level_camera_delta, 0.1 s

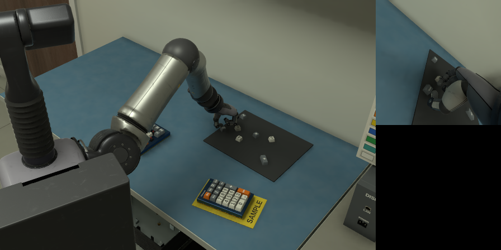R 133 961 1198, 0 100 0, 93 0 36, 8, tips 15 25 91, 14 55 92, 5 36 62, -8 34 55. Base. Camera 1787, 1 62 78, 100 -1 0

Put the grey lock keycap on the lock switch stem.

R497514506500500500501t500500500i500500500m500500500r500500500 B500500500
